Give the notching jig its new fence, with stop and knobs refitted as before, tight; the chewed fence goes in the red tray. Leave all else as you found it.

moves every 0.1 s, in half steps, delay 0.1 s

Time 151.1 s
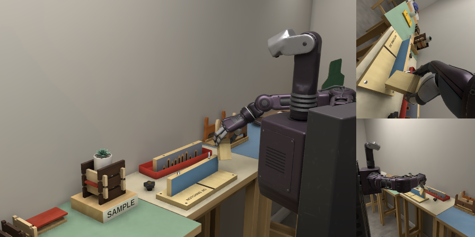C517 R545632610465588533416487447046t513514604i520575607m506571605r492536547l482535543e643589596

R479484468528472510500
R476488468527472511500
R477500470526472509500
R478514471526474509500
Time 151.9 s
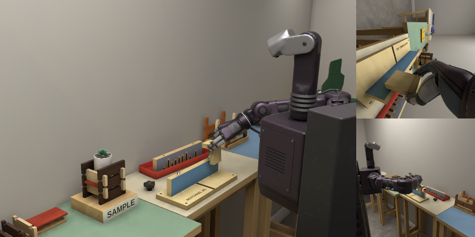C517 R537634601442569544440500420047t512514604i520575607m506571605r492536547l482535543e640593598

R499506498500500500500
R501502497
hold
hold
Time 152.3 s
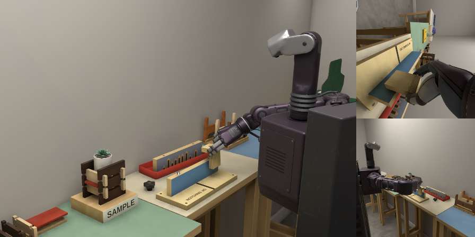C517 R537637600442569544440501420047t512514604i520575607m506571605r492536547l482535543e640595598

hold
R497502499504504502500t500514498
R496506501506506506500
R494512499504504507500e497498499
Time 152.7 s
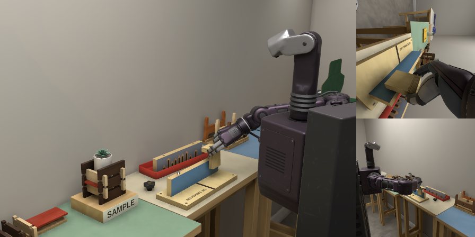C517 R537637601442567546439501421047t512514604i520575607m506571605r492536547l482535543e640595598

R498518497
R498522497
R501524497
R499522498
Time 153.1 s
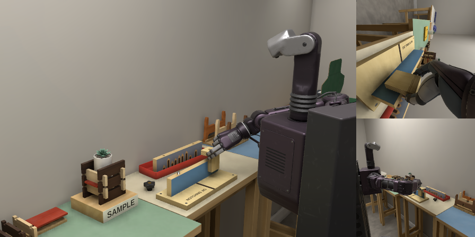C517 R536641601441566547438500421047t512514604i520575607m506571605r492536547l482535543e639596598

R499520498
R498514497
R499510498t500511498m500489498
Rt500504500m500496500
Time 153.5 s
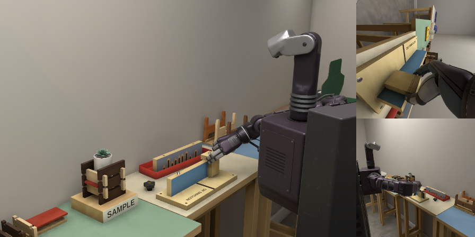C517 R536644601441566547438500421047t512514604i520575607m506571605r492536547l482535543e639597598

Rt500499500i500501500m500501500
Rt500497500i500504500m500503500
Rt500496500m500504500
Ri500499500
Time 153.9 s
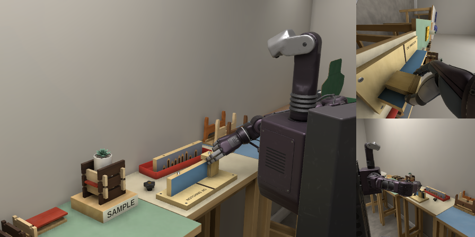C517 R536645601441566547438500421052t512511604i520578607m506574606r492536547l482535543e639597598

Rt500492500m500502500r500500501l500500501
Rt500493500i500497499r500497503l500500503
Rr500498505l500499503
Ri500500499r500499503l501498505
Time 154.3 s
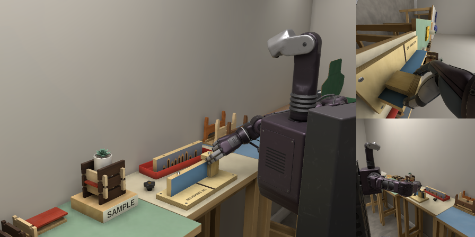C517 R536645601441566547438501421059t512504605i520575606m506576606r492534550l481535545e639597598

Ri500501499r500500502l501498503
Rr500501503l501499502
Rl500500502
Ri500501500r500501503
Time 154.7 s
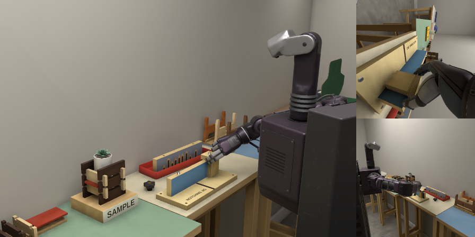C517 R536645601441566547438501421060t512503605i520575605m506576606r492534553l482533549e639597598

R499486496r500500502
R499464496
R498446501497508499500t500505500i500496500m500495500
R498440511490518499500
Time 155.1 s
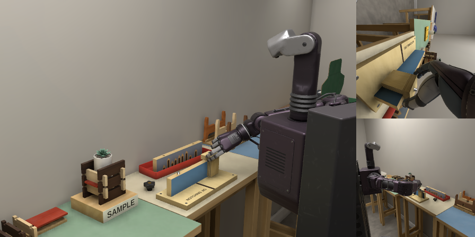C517 R536640601441566547438500422060t512503605i520576606m506576606r492534555l482533550e639596598

R498450518486526500500i500496500m500495500
R498472526481532501500t500504500i500496500m500496500
R498494526480534499500t500501500i501500500m500499500
R499506527477536498500t501507500i500497500m500496499r500500499l500500499
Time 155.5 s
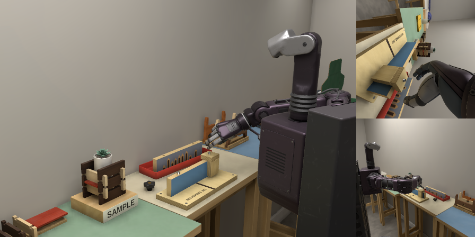C517 R537633606452572550423492437049t512509605i520571606m506570606r492534555l482533550e640592598

R499510527480536499500t500503500i500499500m500498499r500499500l500499500
R499514527480534499500t501509499i499495500m500494499r500500499l500500499
R498516526480534499500t500498500i500499500m500501500r500500501l500500501
R498516526478534500500
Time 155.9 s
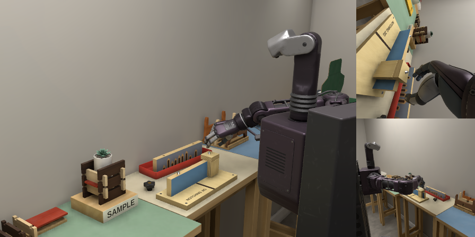C517 R537636612464580549410485459039t513515604i519567606m506566605r492534555l482533550e638595598

R496514527478536500500
R497516528480536499500e486508504
R499514527480534499500
R499516527480534499500
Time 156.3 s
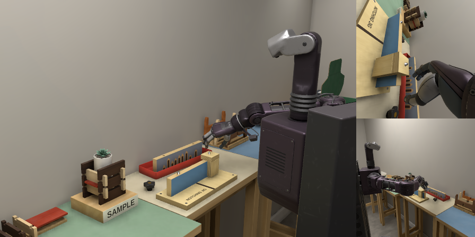C517 R537639617476586544403481484045t513510605i520568606m506569605r492534556l482533550e636597599

R499516527480534499500
R499516527480536499500
R499514527480536499500
R497514528480534499500
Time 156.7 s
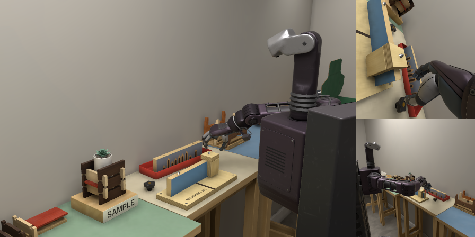C517 R537643623486592536402481510045t513510605i520568606m506569605r492534556l482533551e632600600

R498514530480534499500
R500516529478534500500
R500516529480534499500
R499516527480534499500
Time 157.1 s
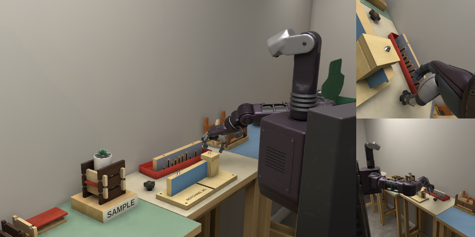C517 R538646629494597524408485535045t513510605i520568606m506569605r492534556l482533550e628601601

R499514527480536499500
R500514529480536499500
R500514529480534499500e476500504
R499516527480534499500e472498504
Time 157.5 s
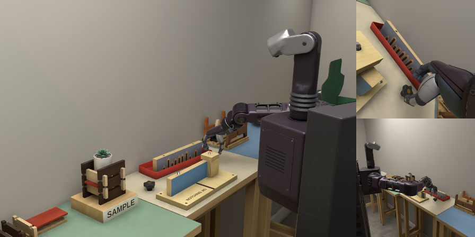C517 R538649635498599511419493558045t513510605i520568606m506569605r492534556l482533551e623602602

R499518524483530499500
R501522519487524499500
R501522512492514498500
R501516504
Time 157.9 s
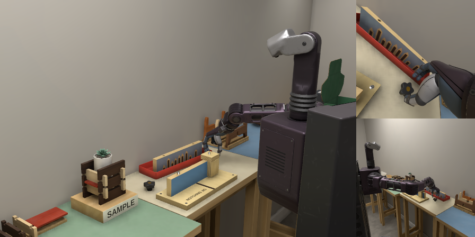C517 R538654639500600501430500571045t513510605i520568606m506569605r492534556l482533551e619603602

R499508498498502501500
hold
R501500497
R501500497502500499500
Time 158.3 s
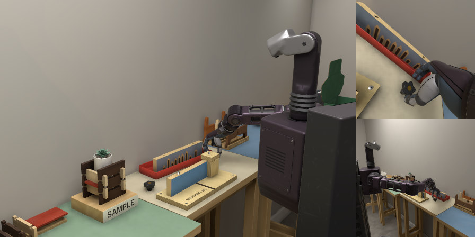C517 R538655639499600500431500572045t513510605i520568606m506569605r492534556l482533551e619604602

hold
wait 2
R499498498
R499504498500498500500
R500516500500492500500
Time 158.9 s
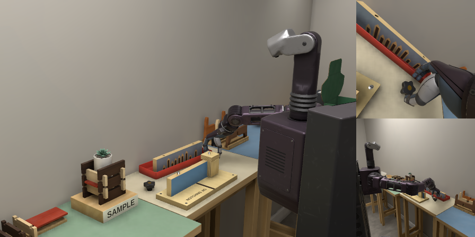C517 R538655639500600500431500572045t513510605i520568606m506569605r492534556l482533551e619604602

R502526499500490500500t500505500i500495500m500495501
R502526499
R501518497t500505500i500495500m500495500
Rt500504500i500494500m500494500
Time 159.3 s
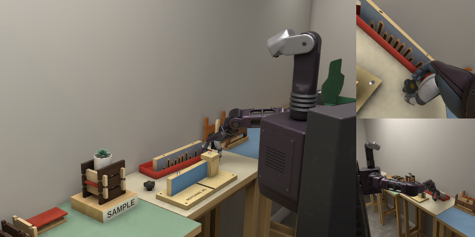C517 R538659639500600500427500569039t513513605i520565606m506565606r492534556l482533551e619606602

Rt500504500i500494500m500494500
Rt500504500i500494500m500495500
Rt500499500i500499500m500494500
Rt500505499i500497499m500498499l500500499
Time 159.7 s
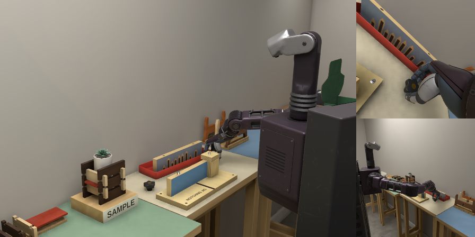C517 R538660639500600500427500569031t513516605i520560606m506559606r492534556l482533551e619607602

Rt501513497i499494498m500496498r500500498l501500498
Rt501519496i499491498m499495497
Rt501514497i499493498r500500497l501500498
Ri499492498m500494498l500500498
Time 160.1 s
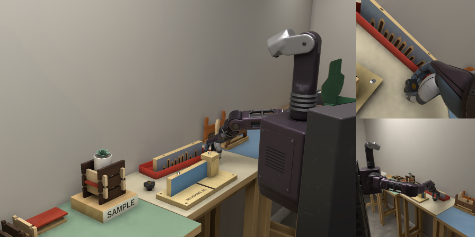C517 R538660639500600500427500569028t513518604i520559605m505558605r492534554l482533549e619607602

Rt501513497r499500498l500500498
R499496498t501514497r499500498l500500498
R499488498i498492498m500493498r500500498
R498476497r500500498l500501498
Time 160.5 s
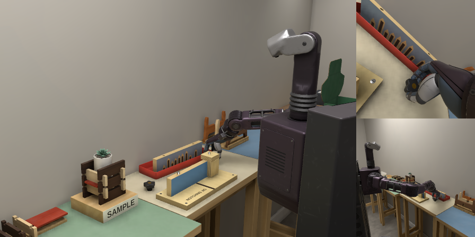C517 R538660639500600500427500569028t512518604i521558605m505558605r491534551l482533546e619606602

R499468496t502515497r500500498
R501466497r500500498l500501498
R501474497t502516496i499491498r500501498
R499484498t501516496
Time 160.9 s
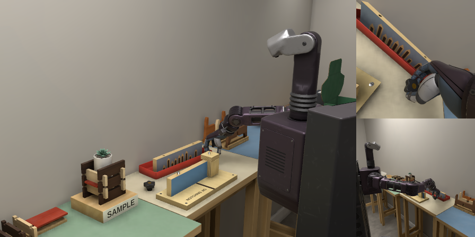C517 R538655639500600500427500569027t513518604i520559605m505558605r492534549l482534544e620604602

Rr500501499l500501499
Rt501517496m500492497r500501499
Ri498490498
hold
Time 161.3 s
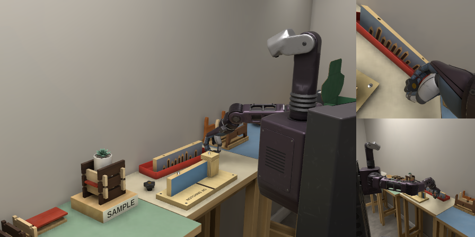C517 R538653639500600500427500569027t513518604i521558605m505558605r492535548l482535543e619604602

Rr500501499
R498494494500496500500
R497490488500488500500
R496482479500476500500
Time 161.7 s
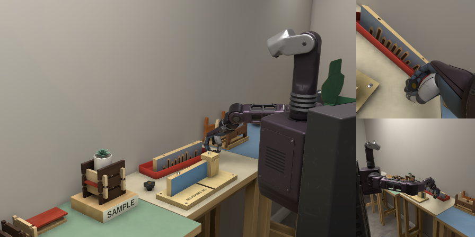C517 R538653639500600500427500568027t513518604i520558605m505558605r492536547l482535543e620604602

R494476470500466500500
R494472466500460500500
R493472464500458500500e512482499
R493470464500458500500
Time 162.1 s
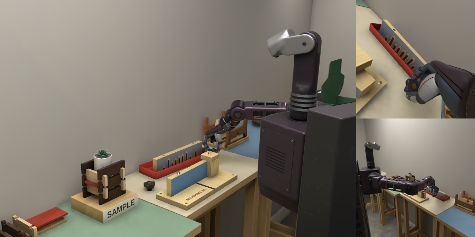C517 R537649633500600500413500548027t513518604i520558605m505558605r492536547l482535543e622601602

R493470464500460500500
R493470464500460500500
R493472464500458500500
R493472464500458500500
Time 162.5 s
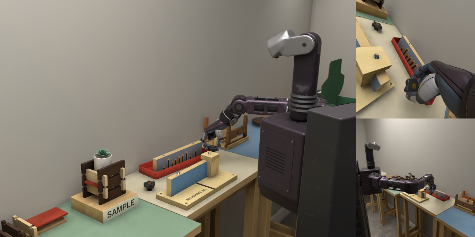C517 R536643627500600500403500522027t513518604i520558605m505558605r492536547l482535543e622599602

R493472464500458500500
R493472464500458500500
R494472466500458500500
R494472466500458500500
